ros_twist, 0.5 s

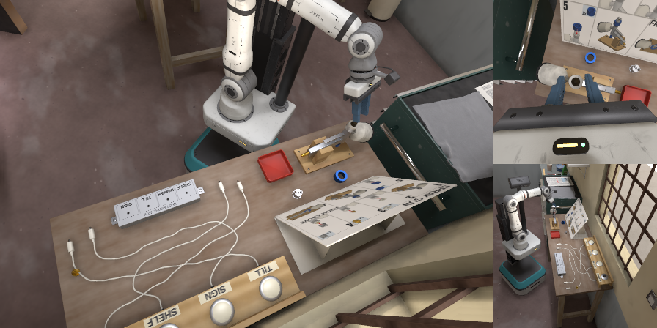R 102 443 237, 13 46 -88, 96 -27 0, 34. Base. Camera 771 348 902, -43 -14 -89, -52 84 12

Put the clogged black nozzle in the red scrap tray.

twist: {linear: {x: 0.000, y: 0.000, z: -0.057}, angular: {x: 0.00, y: 0.00, z: 0.00}}
gripper: {position: 0.034}
cmd_vel: {linear: {x: 0.000, y: 0.000}, angular: {z: 0.000}}
